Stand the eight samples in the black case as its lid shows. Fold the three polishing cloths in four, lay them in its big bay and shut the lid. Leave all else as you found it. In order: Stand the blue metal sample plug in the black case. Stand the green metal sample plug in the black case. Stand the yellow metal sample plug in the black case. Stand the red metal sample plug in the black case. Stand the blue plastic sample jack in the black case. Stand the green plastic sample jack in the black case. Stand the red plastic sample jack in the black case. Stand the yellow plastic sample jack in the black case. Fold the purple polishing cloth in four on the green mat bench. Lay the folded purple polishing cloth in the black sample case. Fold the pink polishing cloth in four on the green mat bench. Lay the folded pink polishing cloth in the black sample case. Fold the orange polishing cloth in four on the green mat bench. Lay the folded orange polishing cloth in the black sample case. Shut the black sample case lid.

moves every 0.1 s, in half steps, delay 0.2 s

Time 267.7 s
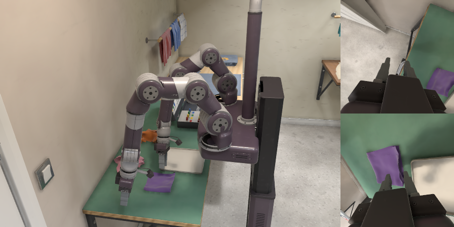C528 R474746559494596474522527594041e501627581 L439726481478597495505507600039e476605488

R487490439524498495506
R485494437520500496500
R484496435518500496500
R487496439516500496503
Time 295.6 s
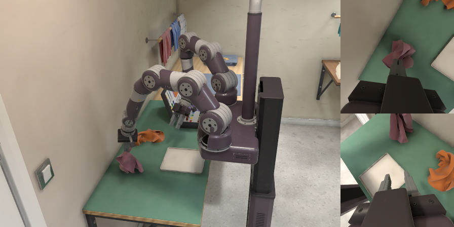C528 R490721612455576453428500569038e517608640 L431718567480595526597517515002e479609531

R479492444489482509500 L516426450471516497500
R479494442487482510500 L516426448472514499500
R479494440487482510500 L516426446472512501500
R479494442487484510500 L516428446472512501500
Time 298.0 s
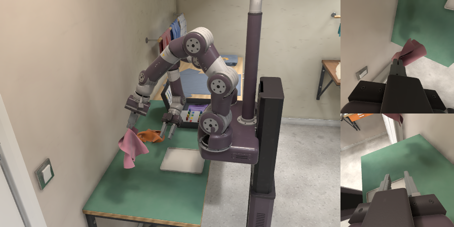C528 R480719584465558427410501544038e499617629 L447666528457590493590541487002e520573507

hold
R502498498
hold
hold
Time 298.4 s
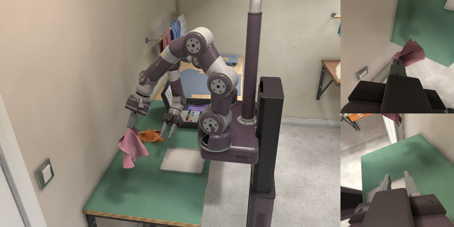C528 R480719585465558427410501544038e499617629 L447666528457590493590541487002e520573507

hold
hold
hold
hold
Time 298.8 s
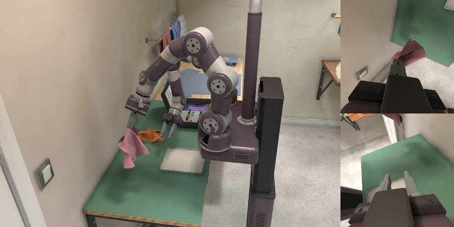C528 R480719585465558427410501544038e499617629 L447666528457590493590541487002e520573507

hold
hold
hold
hold
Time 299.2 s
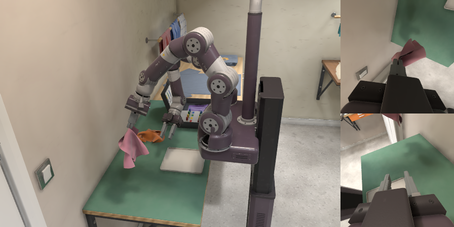C528 R480719585465558427410501544038e499617629 L447666528457590493590541487002e520573507

hold
hold
hold
hold
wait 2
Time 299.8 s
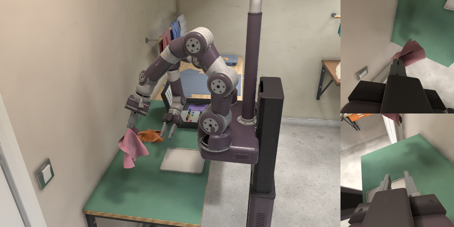C528 R480719585465558427410501544038e499617629 L447666528457590493590541487002e520573507

hold
hold
R491496489494498503500
R477494477485496508495
R464494466477494511500
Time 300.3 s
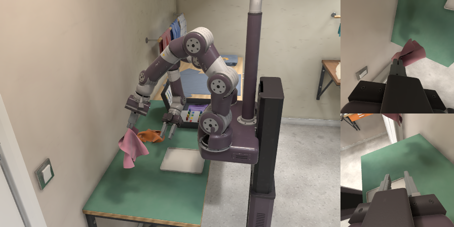C528 R480719584465558426410501544038e499618629 L447666528457590493590541487002e520573507

R457492461471494513492
R453492459469494514500 L502498498
R453492459467492514497
R453494457467492514500
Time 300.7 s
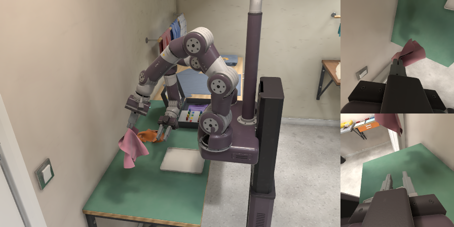C528 R472718577465542416408501539030e493627626 L446666528457590493590541487002e520573507

R452496455467494514500
R450500454467494514500
R450504454467494512500
R450506454467494512500
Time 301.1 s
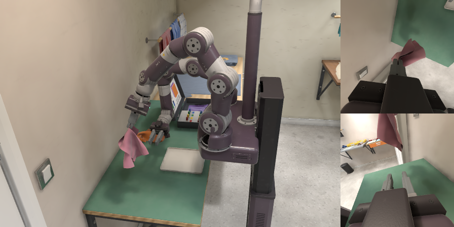C528 R461717568467518407406501533027e486641619 L447666528457590493590541487002e520573507

R452508451467494510500
R454510449469494510500
R458508449471494509500
R465502446473494507500
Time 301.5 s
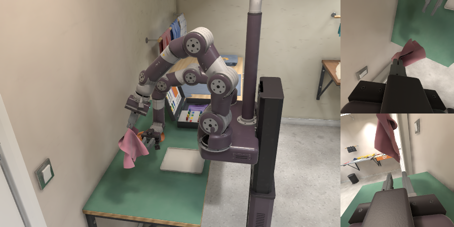C528 R451719558473494404404501527027e483659609 L447666528457590493590541487002e520573507

R473496443475496507500
R484492450480498504500
R492492463486498504500
R496494480492500501500
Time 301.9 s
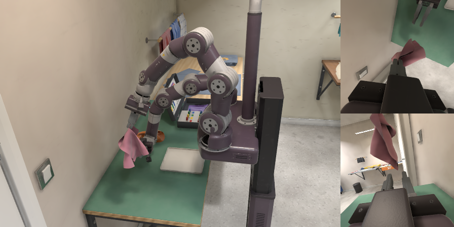C528 R443719545479473406402501521027e484673598 L447666528458590493590541487002e520573507

R501498494
hold
hold
hold
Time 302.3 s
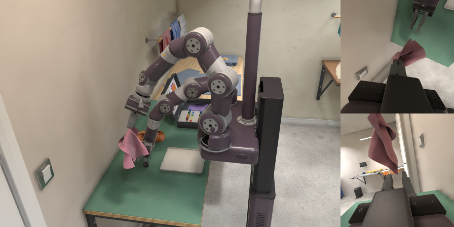C528 R443718543480470407402501521027e484675596 L447666528458590493590541487002e520573507

hold
R499494492500500500496
R496490482500500500492
R495488474
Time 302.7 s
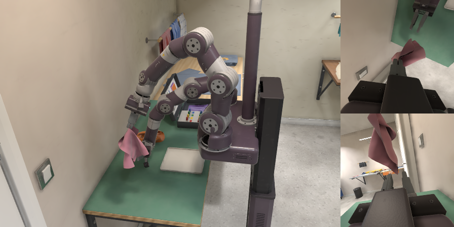C528 R442718542479470407402501521026e484674596 L447666528458590493590541487002e520573507

R494486470
R495488474
R496490480
R499494490
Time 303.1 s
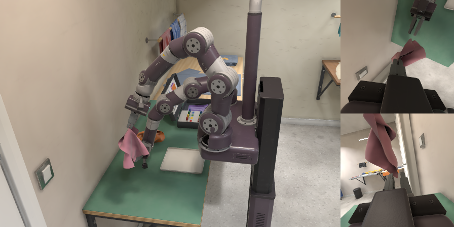C528 R441716537480470407402501521019e483673592 L447666528458590493590541487002e520573507

R502496496500500502497
hold
R502498502500500500500
hold
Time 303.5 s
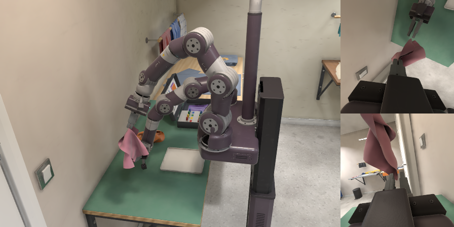C528 R440715535480470407402501521016e483672591 L447666528458590493590541487002e520573507

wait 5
R502498502
hold
hold
hold
R501496494
R500494486
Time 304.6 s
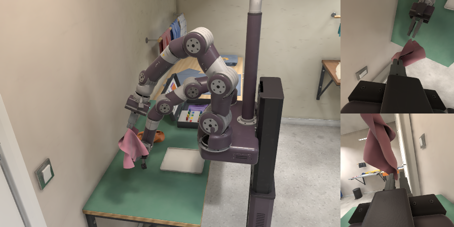C528 R440715536480470407402501521016e483672591 L447666528458590493590541487002e520573507

R497492478
R495490476
R497490478
R500492484
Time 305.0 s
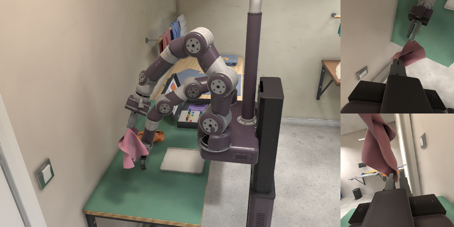C528 R439714532480470407402501521016e483671588 L447666528458590493590541487002e520573507

hold
R502498498
hold
hold
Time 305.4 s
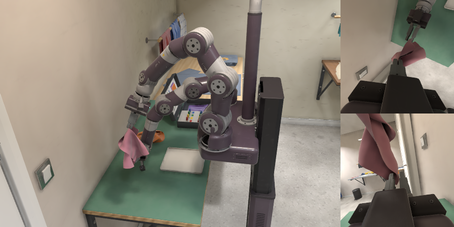C528 R439713529480470407402501521016e483671587 L447666528458590493590541487002e520573507

hold
hold
R502498498
R504496496500500500484
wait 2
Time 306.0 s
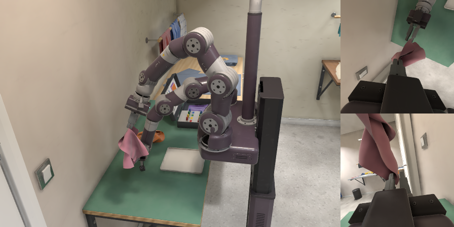C528 R439713529480470407402501521016e483671586 L447666528458590493590541487002e520573507

hold
hold
hold
L504494500500500500509
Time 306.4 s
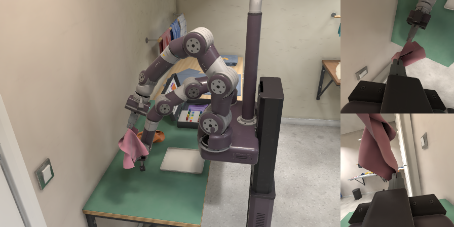C528 R439713529479470407402501521002e483670586 L447666528458590493590541487002e520573507

L504488500
L506484499
L506482499e506490497
Re500502500 L506480497e504488498
Re498500500 L504480498e504488498
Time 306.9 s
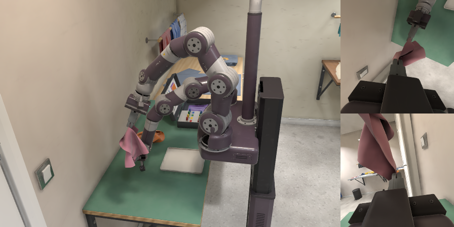C528 R439713529480470407402501521002e483670586 L447664528458590493590541487002e522572506

Re496500500 L504480498e506492497
Re496500500 L506480497e508492497
L506484499
L504486500
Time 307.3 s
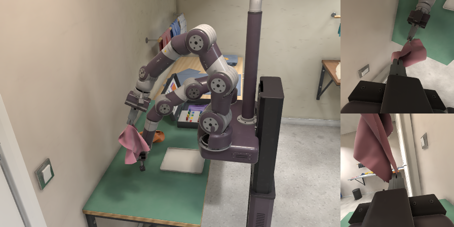C528 R439713529480470407402501521002e482670586 L447660527458590493590541487002e523570505

hold
hold
hold
hold
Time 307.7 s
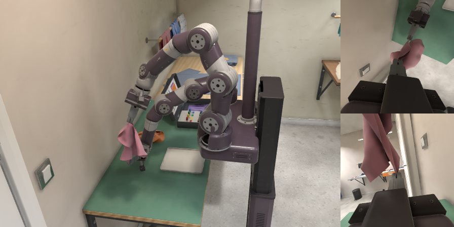C528 R439713529480470407402501521002e482670586 L448659527458590493590541487002e524569505

hold
hold
hold
hold
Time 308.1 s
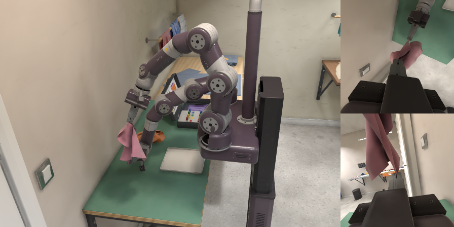C528 R439713529480470407402501521002e482670586 L448659527458590493590541487002e524569505

hold
hold
hold
hold
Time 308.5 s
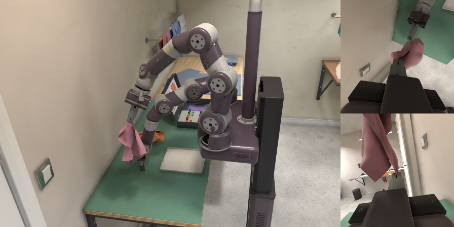C528 R439713529480470407402501521002e482670586 L448659527458590493590541487002e524569505

hold
hold
hold
hold
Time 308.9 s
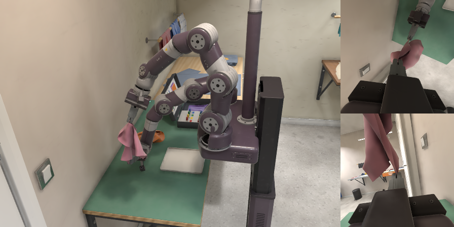C528 R439713529480470407402501521002e482670586 L448659527458590493590541487002e524569505

hold
hold
hold
hold
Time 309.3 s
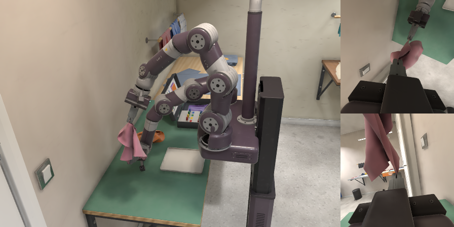C528 R439713529480470407402501521002e482670586 L448659527458590493590541487002e524569505

hold
hold
hold
hold
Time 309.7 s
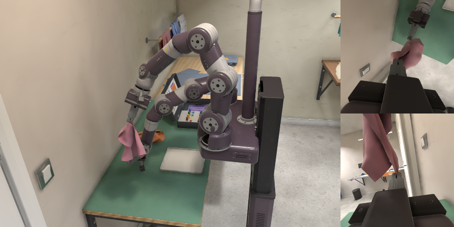C528 R439713529480470407402501521002e482670586 L448659527458590493590541487002e524569505

hold
hold
hold
hold
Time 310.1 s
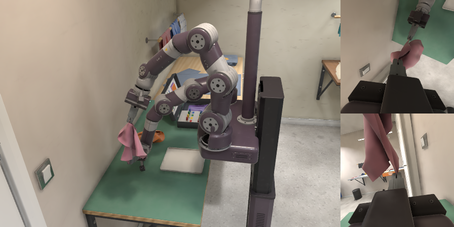C528 R439713529480470407402501521002e482670586 L448659527458590493590541487002e524569505

hold
hold
hold
hold
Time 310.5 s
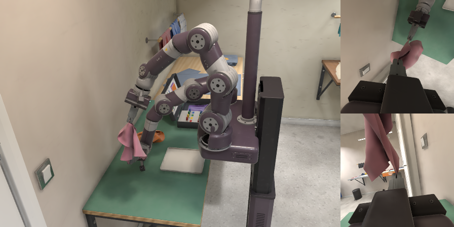C528 R439713529480470407402501521002e482670586 L448659527458590493590541487002e524569505

hold
hold
hold
hold
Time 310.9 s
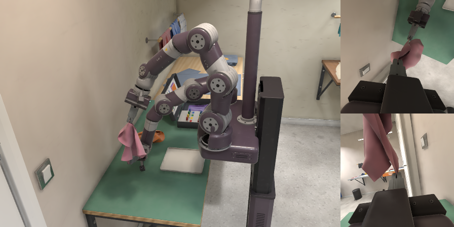C528 R439713529480470407402501521002e482670586 L448659527458590493590541487002e524569505

L504492500498500502509
L504490500
L504490500500500500500
L504488500
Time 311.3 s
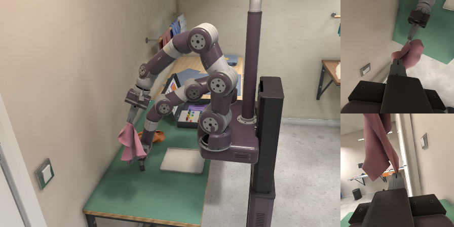C528 R439713529480470407402501521002e482670586 L448658527457590492590542487002e524569505

L504490500
L506494499
L504496500
hold
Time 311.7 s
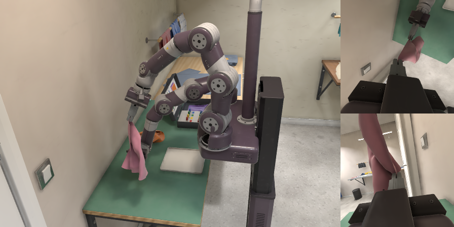C528 R439713529480470407402501521002e482670586 L448657527457590493590541487002e525569504

hold
hold
hold
hold
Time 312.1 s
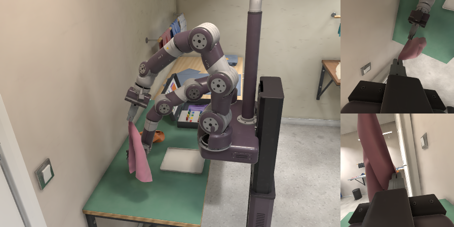C528 R439713529480470407402501521002e482670586 L448657527458590493590541487002e525569504

hold
hold
hold
hold
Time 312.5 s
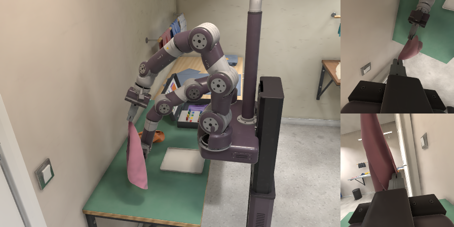C528 R439713529480470407402501521002e482670586 L448657527458590493590541487002e525569504

hold
hold
hold
hold
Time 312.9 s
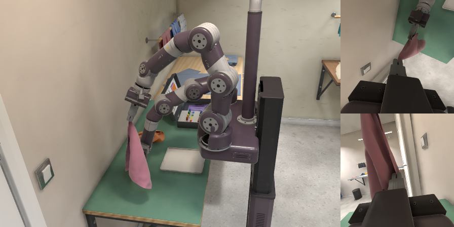C528 R439713529480470407402501521002e482670586 L448657527458590493590541487002e525569504

hold
hold
hold
hold
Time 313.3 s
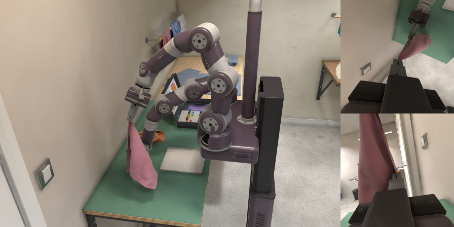C528 R439713529480470407402501521002e482670586 L448657527458590493590541487002e525569504

hold
hold
hold
hold
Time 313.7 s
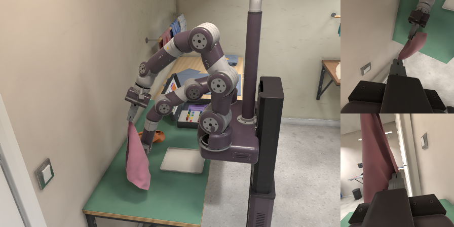C528 R439713529480470407402501521002e482670586 L448657527458590493590541487002e525569504

hold
hold
hold
hold
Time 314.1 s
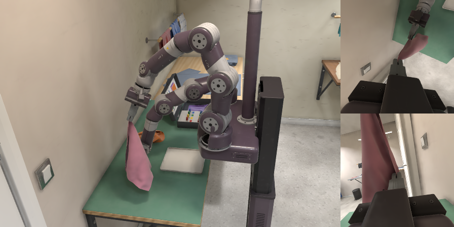C528 R439713529480470407402501521002e482670586 L448657527458590493590541487002e525569504

hold
hold
hold
hold
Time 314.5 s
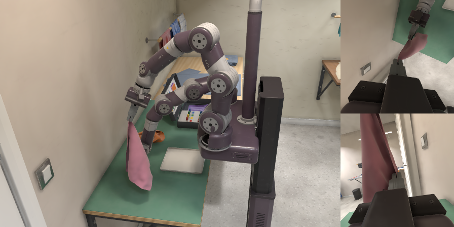C528 R439713529480470407402501521002e482670586 L448657527458590493590541487002e525569504

hold
hold
hold
L504498502500500500490
